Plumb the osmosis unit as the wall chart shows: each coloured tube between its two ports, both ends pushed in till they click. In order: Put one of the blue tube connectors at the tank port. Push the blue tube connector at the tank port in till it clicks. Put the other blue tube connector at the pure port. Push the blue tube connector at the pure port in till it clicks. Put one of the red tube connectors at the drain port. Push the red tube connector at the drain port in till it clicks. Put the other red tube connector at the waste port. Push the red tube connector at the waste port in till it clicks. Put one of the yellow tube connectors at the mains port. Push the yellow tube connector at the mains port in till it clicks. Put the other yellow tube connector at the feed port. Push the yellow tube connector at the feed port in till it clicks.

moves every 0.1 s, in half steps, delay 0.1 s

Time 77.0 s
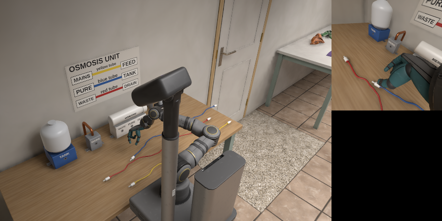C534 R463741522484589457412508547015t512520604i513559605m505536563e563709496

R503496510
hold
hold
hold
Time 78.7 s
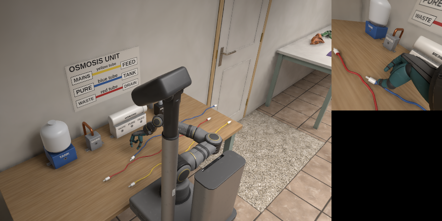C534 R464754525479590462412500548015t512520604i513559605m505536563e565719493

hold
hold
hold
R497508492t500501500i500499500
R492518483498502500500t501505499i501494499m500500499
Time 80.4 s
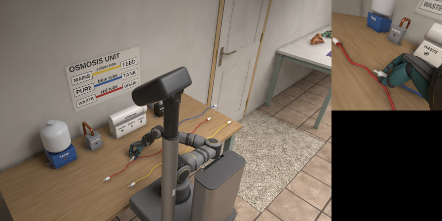C534 R461768520478590462413500550007t514526604i513554605m505537562e565725492

Rt498503500i500495500
Rt499504500i499500500
Rt499503499i500496499
Rt499508498i501492498m500500499
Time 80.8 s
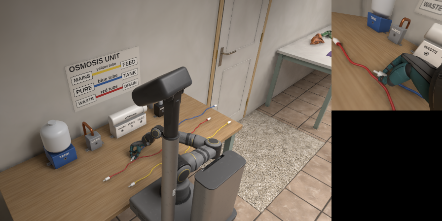C534 R461768520478590462413500550004t514527605i513551606m505537562e565725492

Rt500511497i502488497m500500497
hold
Rm500500497
Rt500512497m500500497
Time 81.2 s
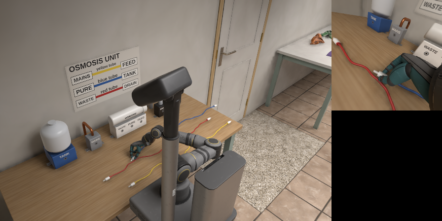C534 R461768520478590462413500550003t514527605i513549606m505537560e565725492

Ri502490496
Rm500500497
R496504500t500515495i502487495
R492490499500508498500t501522491i503480491m500500498
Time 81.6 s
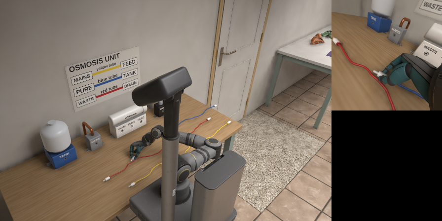C534 R461768520478590462413500550003t514527605i514549605m505537556e565725492

R484476502500516498500t502527488i504475488m500500498
R473464507498528498500t502527488
R461460514496538498500m500501498e486464521
R450466519494544499500
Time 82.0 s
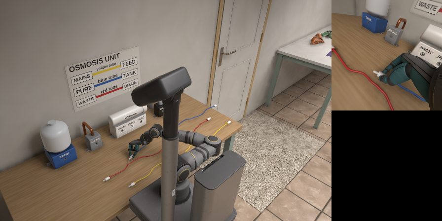C534 R458764520475590463419502559001t513529605i514548605m505537554e565722493

R442470520494548499500
R437476516496548498500
R435480510496548498500e448474543
R434482502496548498500
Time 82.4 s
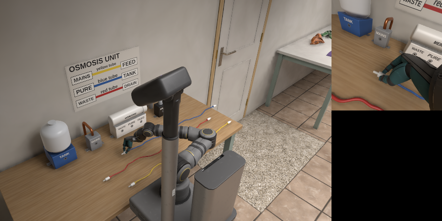C534 R449759524467589468438505578001t513529605i514548605m505538553e559715499

R435484496494548501500
R438486486494548499500t504519491
R444488479496548498500t501499502i499501502m500499509e427494537
R449490471496548498500t502500502
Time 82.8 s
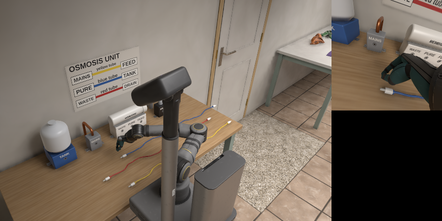C534 R438757523460588475462509592000t511536602i515541603m505538553e549712506

R455490466496548498500t502501502
R462492459494548499500t502507498i501493497
R470492459496546498500t502510496i502489496m500500497
R481494470496532498500t501506498i501494498m500500497
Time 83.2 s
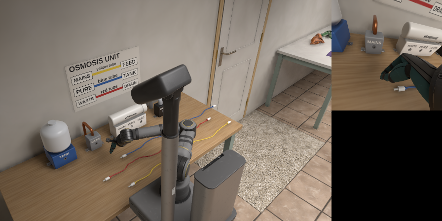C534 R430755517456588484489512599000t512534605i514543605m505537562e535710511

hold
Rt501505499m500500498
Rt501505498i501495498m500500498
R502500502500500500500i501496498
R511496511498510502500t501501499i501500500m499500500
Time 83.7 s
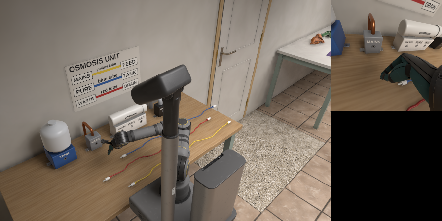C534 R428755514455588488499513599000t512534605i514543605m505537558e528709513

R527490526496520504500t501493500i499509501m500500503
R540484542495532507500t501486500i499515501m500500505
R548484556495540507500t500485500i498515500e531502493
R550486563495544509500t500490500e533508493
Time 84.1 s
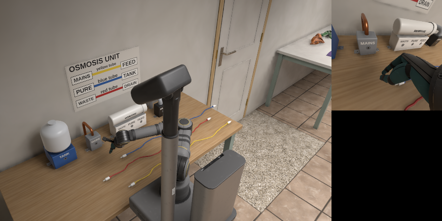C534 R432753518452587491508515599001t512529604i514549606m505537560e531709512

R552490565495546509500
R558490563495546509500
R564494558495546507500
R569494550493546509500e541512486
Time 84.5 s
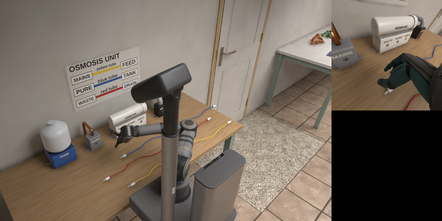C534 R440751529447585501533519592016t512520604i513559606m505537562e537710511

R573496547493546509500
R576498543493546509500
R576500543495546507500
R576500543495548507500e537508484
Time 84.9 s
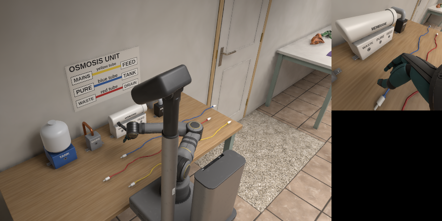C534 R452751538444582513555526579016t512519604i513559606m505537562e544711508

R576502541495548509500e531510483
R574502541493548509500e533514483
R574502541493546509500e527512483
R572504543493546509500e527514483
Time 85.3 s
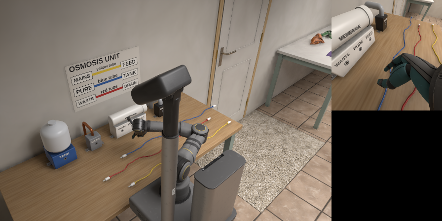C534 R465751545445580525574531560016t512519604i513559606m505537562e550713505

R573506545495546507500
R571506545495546507500
R569506546495546507500
R569506546493546509500e513512491
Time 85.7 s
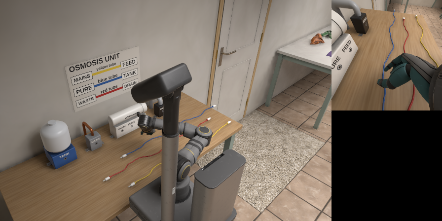C534 R478751553450578536585537537016t512519604i513559606m505537562e554715503

R567506548493546509500
R567506548493546509500e508498495
R567506548495546509500e504482498
R567506548495546509500
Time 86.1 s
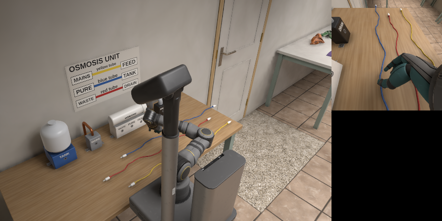C534 R490752561457578546590543511016t512519604i513559606m505537562e556716501

R567508550495546509500
R567508550493546509500
R565508548493546507500
R565508548495546507500
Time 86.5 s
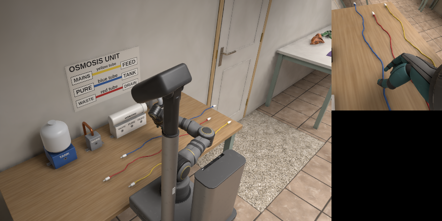C534 R502754570466578553587547486016t512519604i513559606m505537562e557714501

R565508548495546507500e489508507
R567510548495546509500
R567510548495546509500
R567508550495546509500
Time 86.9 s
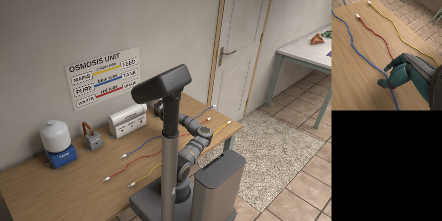C534 R513756578478579558577550461016t512519604i513559606m505537562e554715503

R567510550495546509500
R561510546495544507500
R554508541495538507500
R537504527496526504500
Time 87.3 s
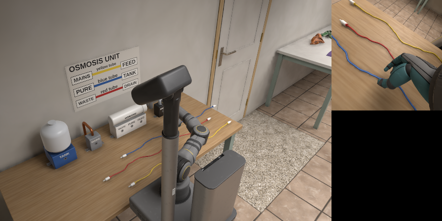C534 R525757587490580559561552440016t512519604i513559606m505537562e549714506

R519502514
hold
hold
hold
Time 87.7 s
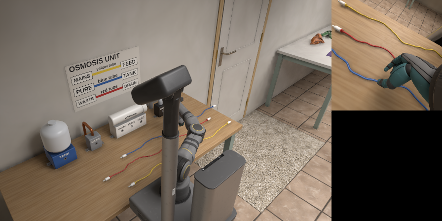C534 R530758590495581558553552433016t512519604i513559606m505537562e546714507

hold
hold
R498498498
hold
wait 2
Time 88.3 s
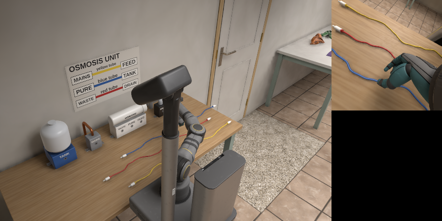C534 R530758590495581559553552433016t512519604i513559606m505537562e546714507

hold
B500496500
B500488500
B500476500
R502502504500502500500 B500465501
B500455501
